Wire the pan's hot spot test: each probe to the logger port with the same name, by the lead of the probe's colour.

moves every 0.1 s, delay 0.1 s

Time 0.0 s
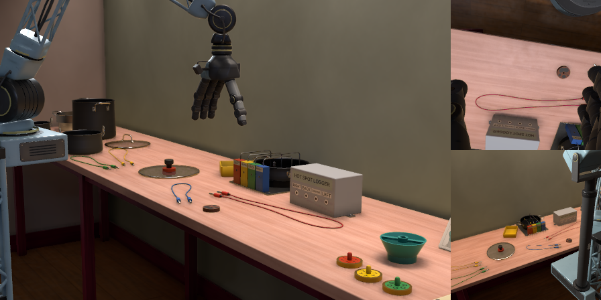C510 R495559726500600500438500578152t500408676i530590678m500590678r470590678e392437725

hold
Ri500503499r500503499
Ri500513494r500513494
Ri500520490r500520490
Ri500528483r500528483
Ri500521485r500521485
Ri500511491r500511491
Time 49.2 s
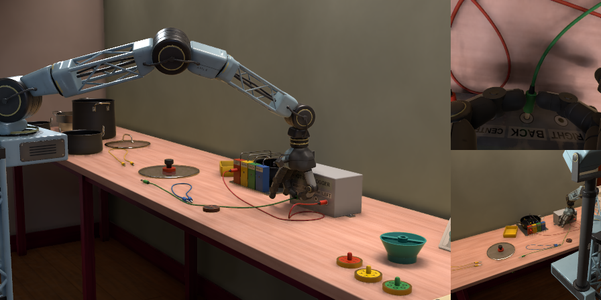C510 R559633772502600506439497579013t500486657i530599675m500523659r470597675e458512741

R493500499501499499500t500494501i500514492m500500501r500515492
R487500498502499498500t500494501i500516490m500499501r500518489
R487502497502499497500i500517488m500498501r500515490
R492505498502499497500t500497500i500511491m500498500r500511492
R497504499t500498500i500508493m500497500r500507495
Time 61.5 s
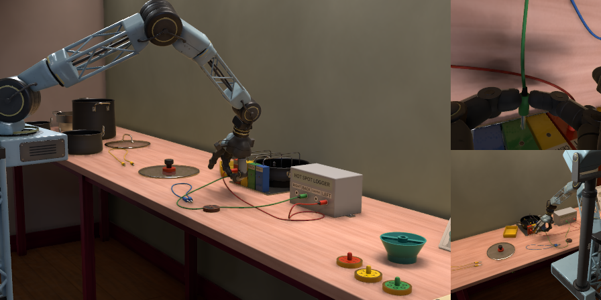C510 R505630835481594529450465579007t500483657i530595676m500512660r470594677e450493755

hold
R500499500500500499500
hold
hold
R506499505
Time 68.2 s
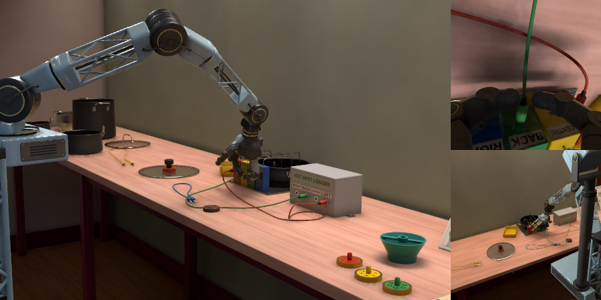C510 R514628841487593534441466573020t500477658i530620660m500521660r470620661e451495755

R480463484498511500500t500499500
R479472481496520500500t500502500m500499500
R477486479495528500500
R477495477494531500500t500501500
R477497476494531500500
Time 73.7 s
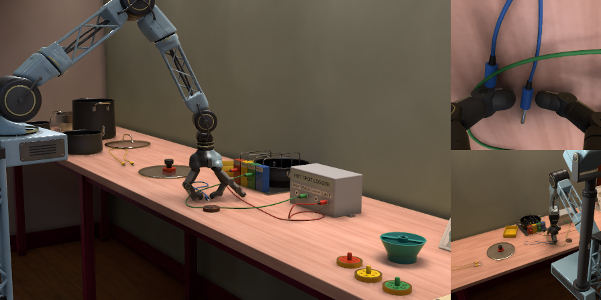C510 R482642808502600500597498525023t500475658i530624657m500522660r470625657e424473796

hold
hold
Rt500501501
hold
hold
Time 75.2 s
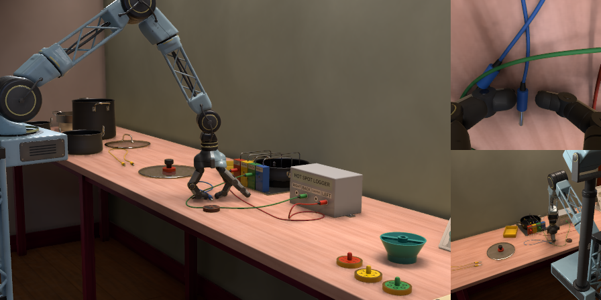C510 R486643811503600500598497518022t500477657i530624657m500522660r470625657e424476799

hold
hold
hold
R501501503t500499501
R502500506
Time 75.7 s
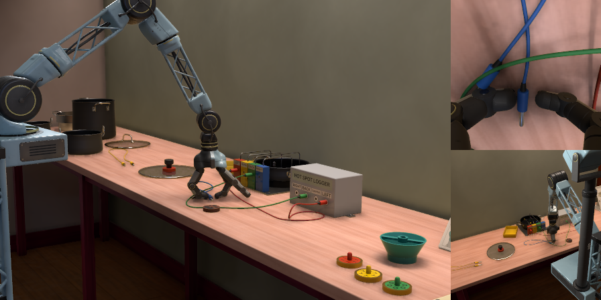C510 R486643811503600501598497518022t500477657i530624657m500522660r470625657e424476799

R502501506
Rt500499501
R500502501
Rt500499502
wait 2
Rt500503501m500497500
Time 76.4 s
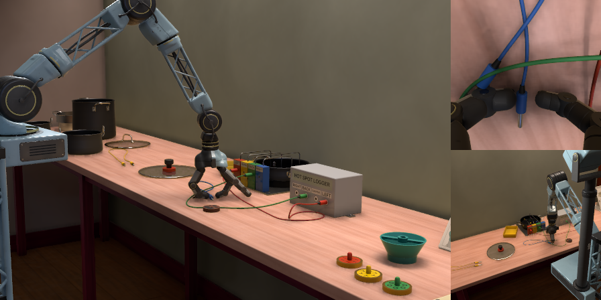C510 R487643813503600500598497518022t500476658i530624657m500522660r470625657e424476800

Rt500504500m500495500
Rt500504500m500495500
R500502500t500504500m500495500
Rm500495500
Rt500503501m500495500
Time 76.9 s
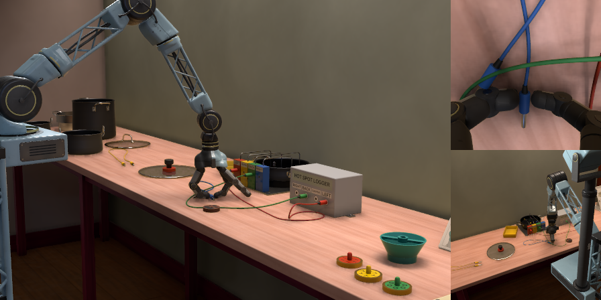C510 R487643813503600501598497518011t500481657i530624657m500515660r470625657e424476800

Rt500498501m500499500
Rt500501499i500498502m500495497r500498501
Rt500505497i500493506m500490494r500495504
Rt500508496m500486492r500493506
R500498499i500492506m500488493r500492506
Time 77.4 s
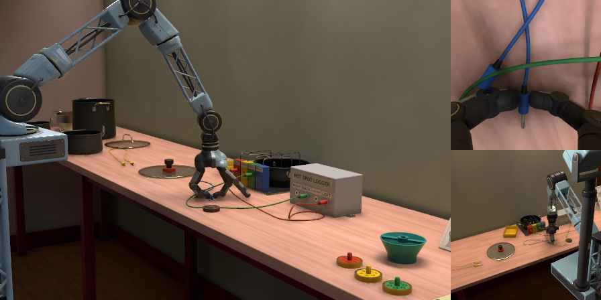C510 R487643813503600501598497518007t500481657i530619661m500512659r470620661e424476800

R501492499t500509496i500492506m500487493r500492506
R504485495500497500500i500492506r500492506
R509479488500493500500t500509496i500492505r500492505
R517476478500488500500i500492505m500486493r500492505
R524476469500483500500i500492505r500492505
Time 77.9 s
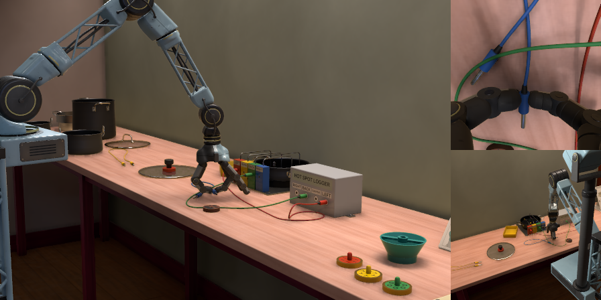C510 R491635808503600501596496528006t500482657i530607670m500512659r470607670e423471794

R528478466500478500500i500492505r500492505
R528479468500474500500i500492504r500492504
R523483479500471500500e509497471
R516488495500470500500
R510492507500469500500i500497501r500496501
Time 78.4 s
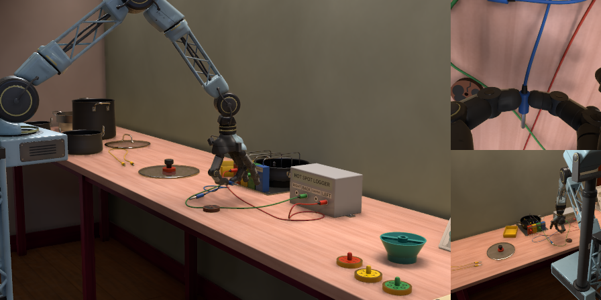C510 R503626796502600503572496570006t500482657i530597675m500512660r470597675e428468777

R509493510500469500500
R508493510500469500500
R509493511500470500500
R507494511500470500500
R508494510500469499500
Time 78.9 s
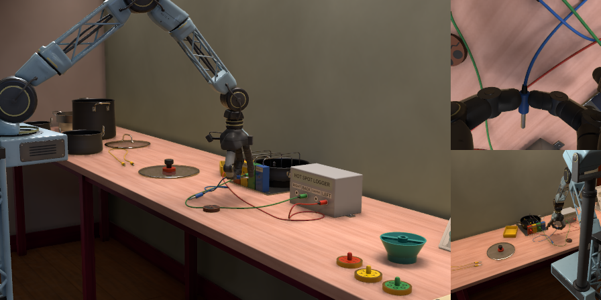C510 R508622802501600503522496597006t500482657i530595676m500512660r470594676e432470771

R507494512500469500500
R507494516500469500500
R504498524500470500500
R502502535500470500500
R502510541500474500500
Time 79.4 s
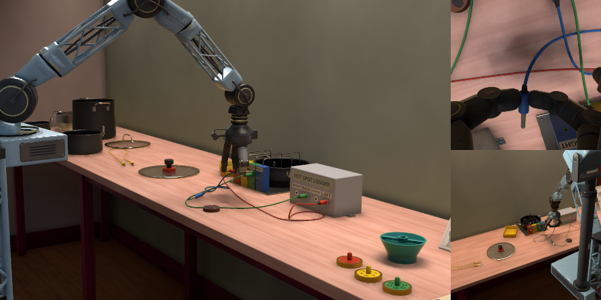C510 R510620813499600503466496594006t500482657i530595676m500512660r470594676e436474769

R505520539500480500500
R508523528500488499500
R509521516500495499500
R506514507
R503506501501500500500
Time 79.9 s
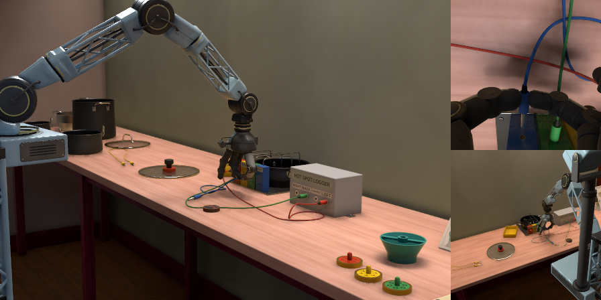C510 R514630826498600502447497585006t500482657i530595676m500512660r470594676e442486775

hold
hold
hold
R505500504
R509500507
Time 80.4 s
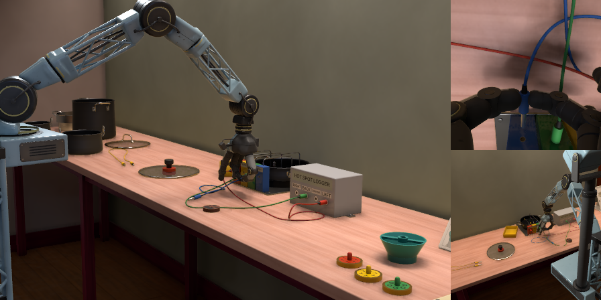C510 R515630826498600503447496585006t500482657i530595676m500512660r470594676e442486775

R511500508
R510500507t500509496m500485492
R509499506
R508499505500499500500
R507499505500496499500
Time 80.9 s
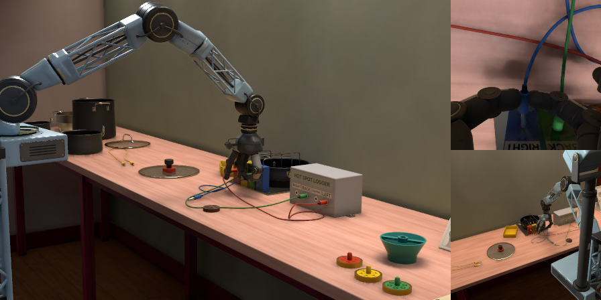C510 R520630830498600503446496584006t500482657i530595676m500512660r470594676e444491777

R506499504500494498500
R503499503502494497500
R502499503503495496500
R502499501502497497500
hold
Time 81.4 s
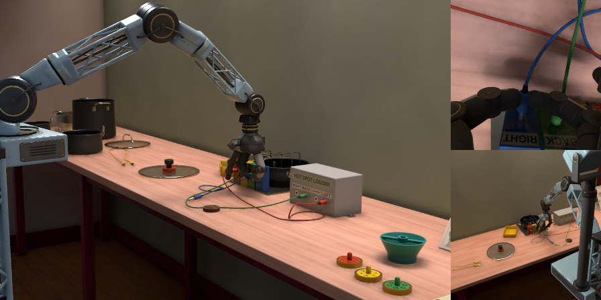C510 R522630831502600506439497579006t500482657i530595676m500512660r470594676e444490776

R500500501
hold
Rt500507497m500488494
Rt500503499m500496498
Rt500499500m500500499
Rm500501500
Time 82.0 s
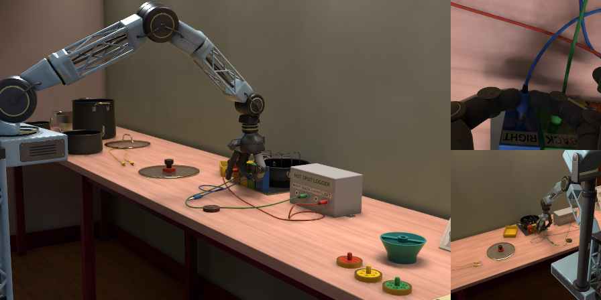C510 R522630831502600506439497579007t500482658i530595676m500512661r470594676e444490776

Rt500499499
Rt500499499m500501499
Rt500497499i500504498m500503499r500504498
Rt500496500m500505499
Rt500496500m500506500
Rt500499500
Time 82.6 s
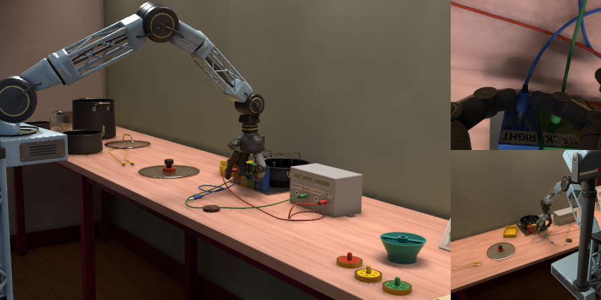C510 R522630831502600506439497579017t500477657i530598674m500517659r470597674e444490776

R499500499t500501500m500504501
R494501496501499499500
R490502493502499498500
R490503493502499497500i500506497r500507497
R493504495502499497500t500501500i500516491r500517491
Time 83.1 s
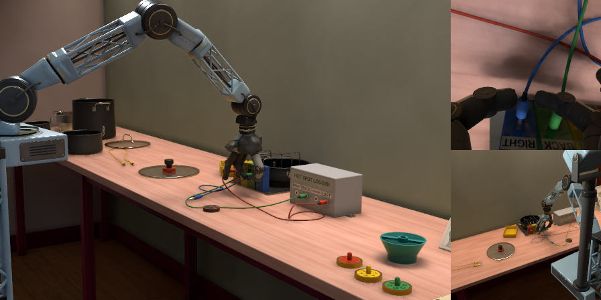C510 R519631829505600508438497578019t500478657i530600674m500520660r470599674e443487773

R497504498i500519488r500516490
Ri500517488r500515490
Ri500511491r500512491
Rt500500501i500507495
Ri500504497m500499501r500505496
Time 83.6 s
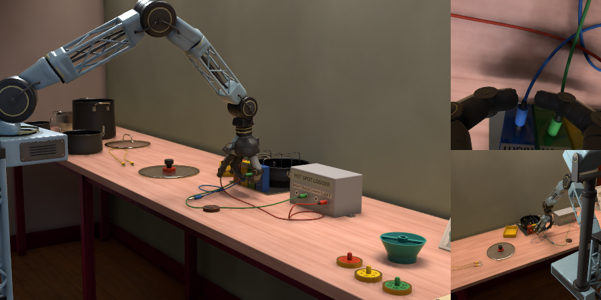C510 R518631829506599509438497578019t500478657i530622659m500520660r470622659e443486772

Rt500501500i500502498m500499500r500503497
Rt500505500m500495500
Rm500495500r500501499
Rt500504500m500495500
Rt500503500m500494500
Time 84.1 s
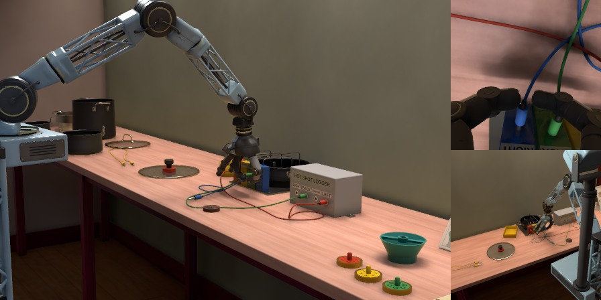C510 R518631829506599509438497578011t500483658i530624657m500516661r470625656e443486772

Rt500503500m500494499
Rt500504500m500494499
Rt500504500m500494500
Rt500499500m500495500
Rm500494499
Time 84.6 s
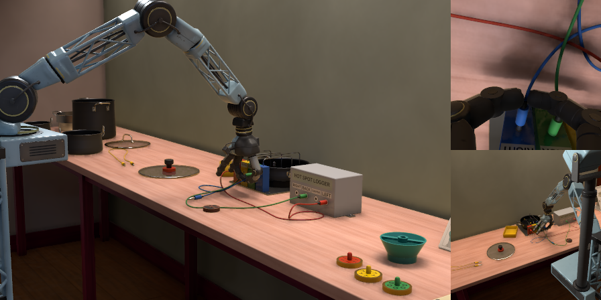C510 R518631828506599509438497578003t500485659i530624657m500511661r470625657e443486772

R500500500t500506496i500498502m500490494r500497503
Rt500513493i500495504m500482488r500493506
Rt500518489i500493506m500476482r500493506
R504499502i500492506r500492506
R507499505t500515491i500492506r500492506
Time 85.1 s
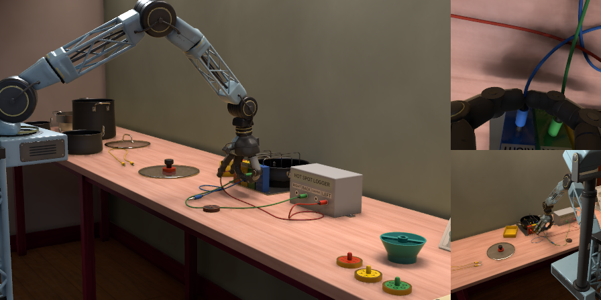C510 R519631829506599509438497578000t500487657i530618662m500509660r470618663e443486773

R509499506i500492506r500492506
R511499507i500492505r500492505
R512499508i500492505r500492505
R511500508i500492505r500492505
R512498508i500492505m500476484r500492505
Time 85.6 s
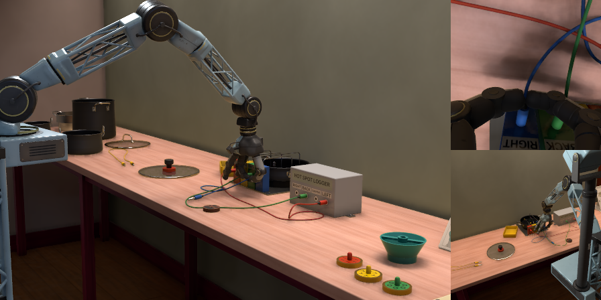C510 R522632830506599509438497578000t500487657i530606670m500509660r470605671e444490774

R515498510i500492504r500493504
Ri500491504r500496502
hold
Rr500498501
R514498509500499500500
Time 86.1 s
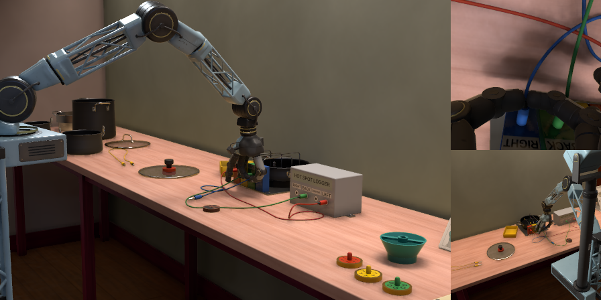C510 R522632831506599509438497578000t500487657i530595676m500509659r470599675e445490774

hold
Rm500476485r500499500
R510497508t500508495i500508497m500484490r500506496
R507497506t500497499i500516491m500499497r500519488
R504498504t500490501i500522487m500511500r500521486
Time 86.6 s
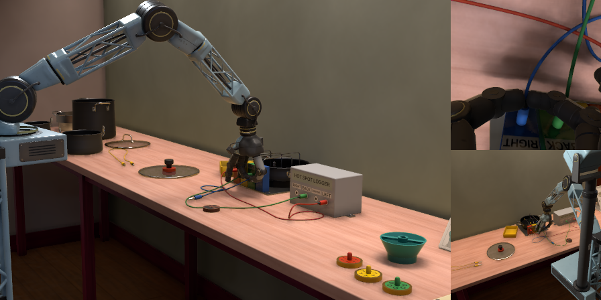C510 R522632831507599510438497578001t500486657i530602673m500510659r470604671e444489774

R500497501t500489501m500512501r500516489
R493490496t500489502i500513490m500513502r500511491
R484483494t500494501i500509493m500512502
R480472499500503501500t500499501r500505496
R477467508500506501500t500501500m500500501
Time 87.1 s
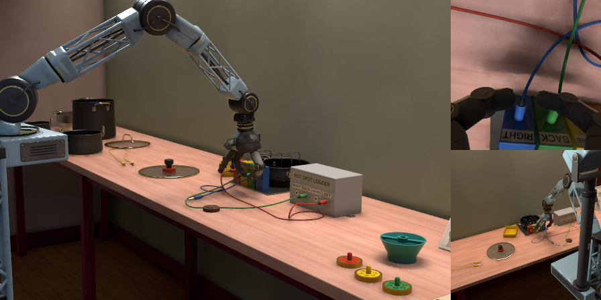C510 R517625830506599510439496579027t500475658i530625657m500525660r470623658e440481772

R472473522499510501500m500497500
R466484534499514501500m500496500
R463493541499516501500
R464496541499517501500e475489540
R464497540499517501500e475492539
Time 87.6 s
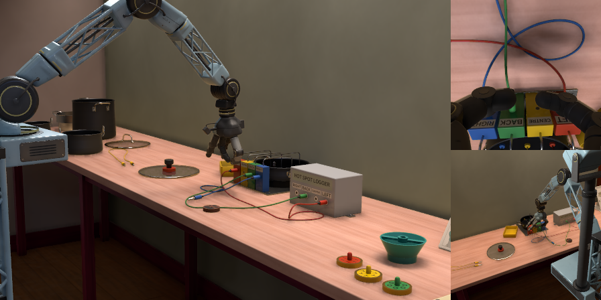C510 R500616846507599507461496592022t500476658i530624658m500522660r470625657e427471786

R464498541500516501500e475494536
R464499540500516501500
R464499540500516501500
R463500541500517502500
R463499541500517502500
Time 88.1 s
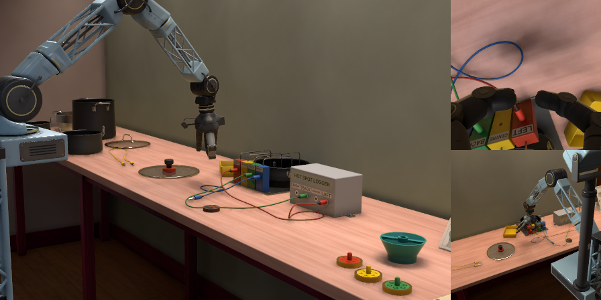C510 R481616867507600504491496600022t500476658i530624658m500521660r470625657e414469804

R464500540500516501500
R464500540500516501500
R464500540500516501500
R465500540500516501500
R464500541500516501500
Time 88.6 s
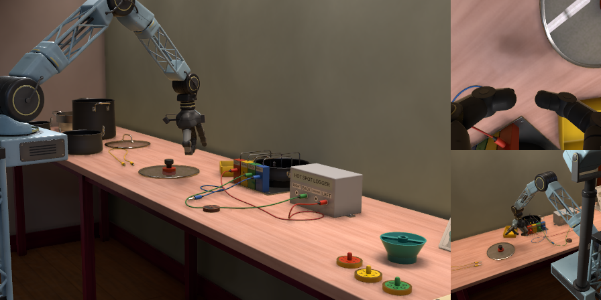C510 R461616889506600502522497598022t500476658i530624658m500521660r470625657e400471820

R464499541501517501500
R464500540501517501500
R464500539501516500500
R464501540500516500500
R464499541501516501500
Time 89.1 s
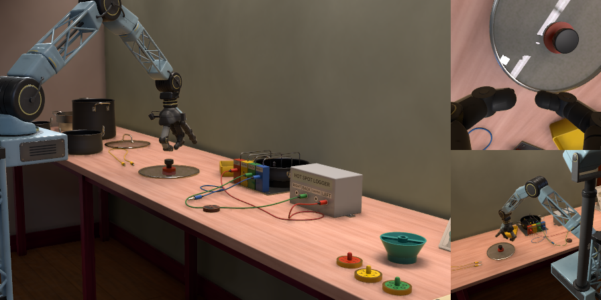C510 R442616910506600501551496586022t500476658i530624658m500521660r470625657e386476834

R464500540501516501500
R465501539501516501500
R463504540501516501500
R464506540501517501500
R465509540501516500500
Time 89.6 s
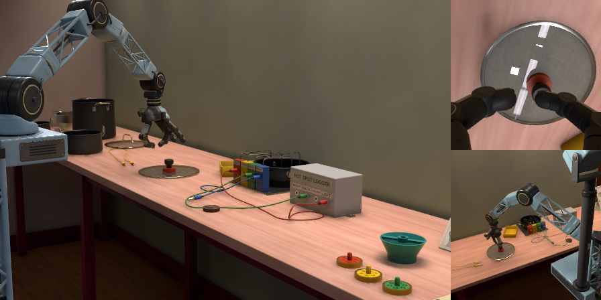C510 R423617931504600500575497566022t500476658i530624658m500521660r470625657e373485846

R465511539501516500500
R465514538502516500500
R466515537502516500500
R468515535501514501500
R471515532501513501500
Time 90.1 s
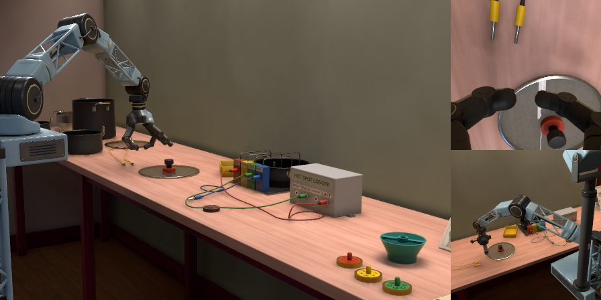C510 R404624951504600500591497542022t500476658i530624658m500521660r470625657e362501857

R478513525501510500500
R484508518502507500500
R492504509
R498501503501501500500
hold
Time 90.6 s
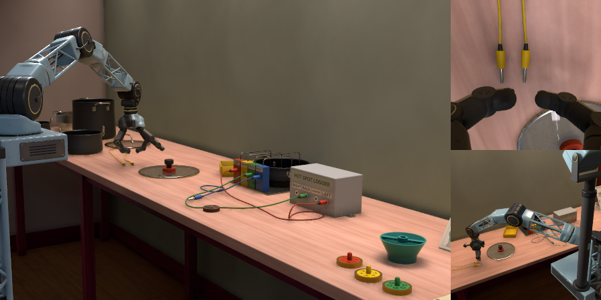C510 R397628960504600501595496531022t500476658i530624658m500521660r470625657e358509861

hold
R498505506500500501500
R497511513
R495519521499500502500
R494522524499500503500
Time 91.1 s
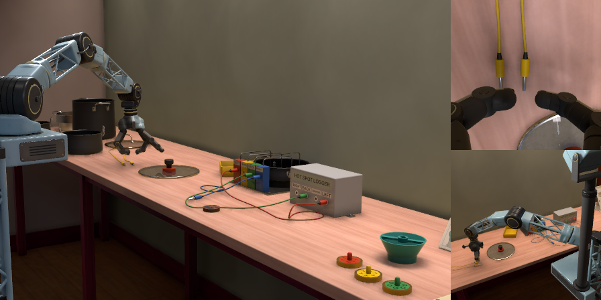C510 R396632965502600500595498531022t500476658i530624658m500521660r470625657e360519863

R496523517
R500522509
R505512504
R511505503
R513500504
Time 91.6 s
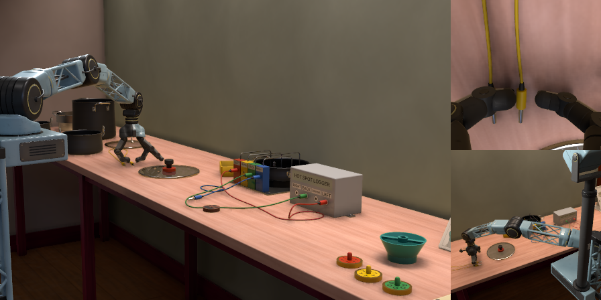C510 R397641971500600500595500531022t500476658i530624658m500521660r470625657e364536866

R512501504
R508504502
R503508500
R500506500
R500504500
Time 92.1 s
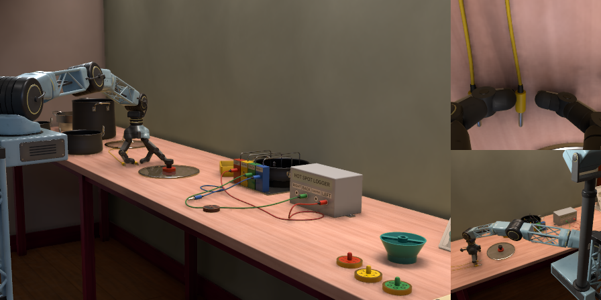C510 R400643972500600500595500531022t500476658i530624658m500521660r470625657e366542866

hold
hold
Rt500498500m500497500
Rm500495500
hold
Rm500495500
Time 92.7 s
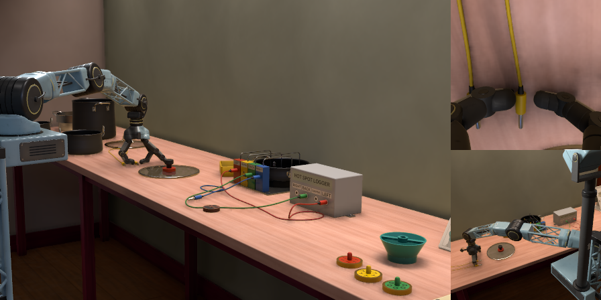C510 R400643972500600500595500531019t500475657i530624658m500518660r470625657e366542866

Rm500495501
hold
Rm500495500
Rm500495500
Rm500495500
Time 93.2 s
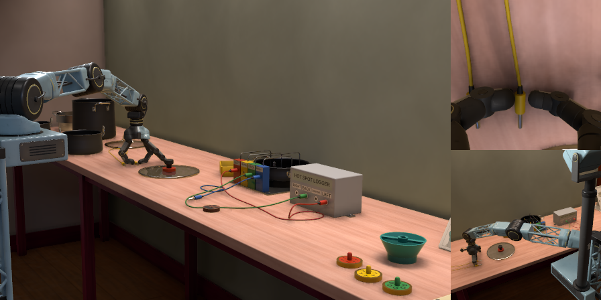C510 R400643972500600500595500531013t500475657i530624658m500511660r470625657e366542866

Rt500503500m500498499
Rt500507498i500498502m500494496r500495505
Rt500510497i500494505m500490493r500493506
R500497500t500510496i500490508m500488492r500493506
R500491499t500510496m500486492r500490508
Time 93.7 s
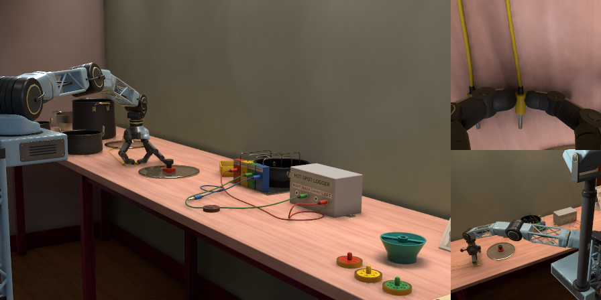C510 R400643972500600500595500531007t500478657i530620661m500508659r470620661e366542866

R500484494500499500500t500510496i500492506r500492506
R501477486500498500500i500492505r500494504
R502473478500497500500i500492505
R503475470500496500500i500492505m500485492e490441490
R503478465500495500500i500492505r500502498e487443488
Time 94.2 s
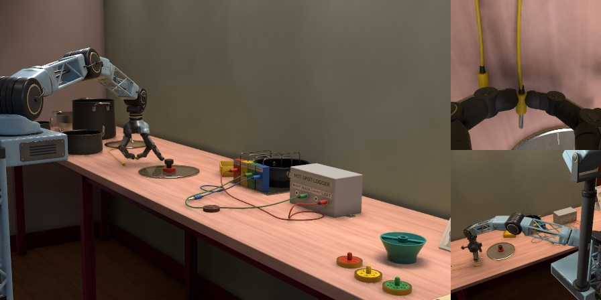C510 R400634965500600500594499534006t500479657i530607670m500509659r470605672e363518863

R503478460499494500500i500492504e490444484
R504477455499493500500e495445480
R507479451499492500500e500447477
R509481449499491501500i500496502e504452475
R513483449499490501500
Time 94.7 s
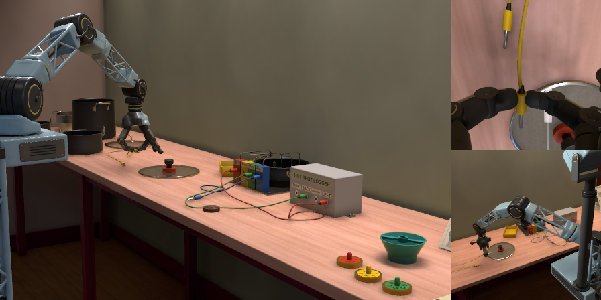C510 R403623942500600501589499546006t500479658i530598675m500508660r470602674e361489851

R518486450498488501500
R523490451498487501500
R528494453498486501500
R531496454498485501500
R534498456498484501500
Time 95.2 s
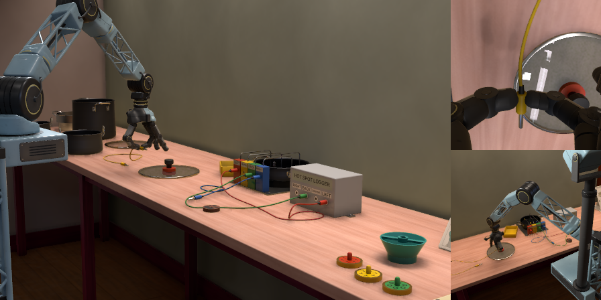C510 R415617916499600500576501565006t500479658i530595676m500508660r470602674e371473838

R534499457498483501500
R535499456498484501500
R534499457499484501500
R535499456498484501500
R534499457498484501500
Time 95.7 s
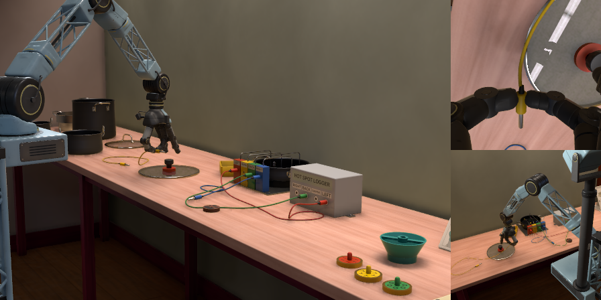C510 R433616893498600497552503585006t500479658i530595676m500508660r470602674e386467826

R534499457498484501500
R534499456498484500500
R535499456498484500500
R534499457498483500500e520496480
R536500459498483500500e520498481
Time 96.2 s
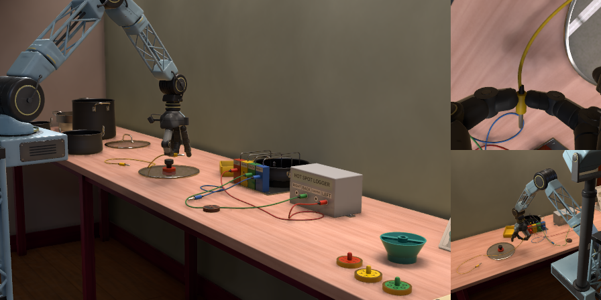C510 R451616869498600493524507597006t500479658i530595676m500508660r470602674e398464814

R539502462498482500500e523502481
R542503465498480500500e525505481
R545505470498477500500e527509483
R548506476498475500500
R550509481498475499500
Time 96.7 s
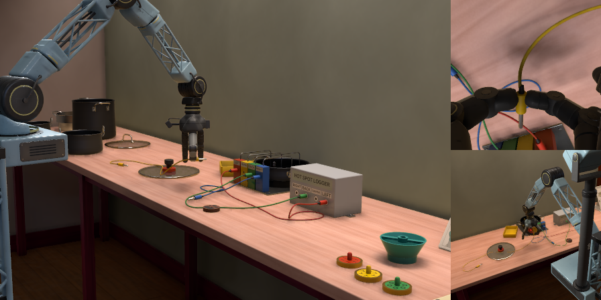C510 R473618851501600490486510599006t500479658i530595676m500508660r470602674e412467804

R551512485498475499500
R547516490499478499500
R541521495499482499500
R529522499499489499500
R517520504500495499500
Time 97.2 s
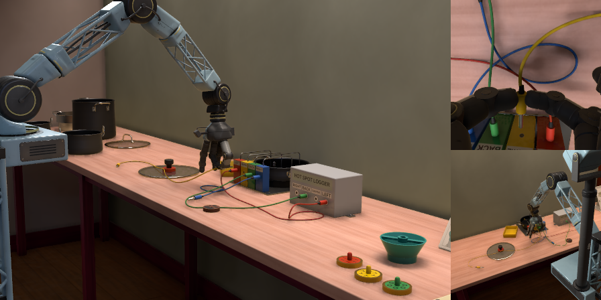C510 R498626845505599489449512585006t500479658i530595676m500508660r470602674e427481800

R508512504
R503505501
R500500500t500511495m500484491
hold
hold
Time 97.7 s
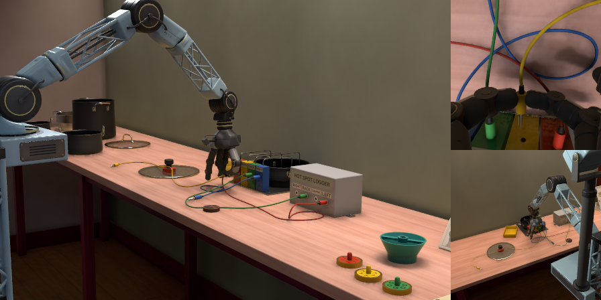C510 R501631846506599489447512584006t500479658i530595676m500508660r470602674e429484801

hold
hold
R504499505
R508499509
R509499510500501500500
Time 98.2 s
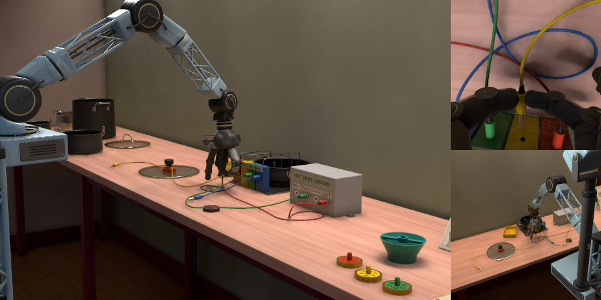C510 R502630848506599489447512584006t500479658i530595676m500508660r470602674e429485802

R509499507
R509499506
R509500506500499499500
R507500505501496499500
R506500504501494499500
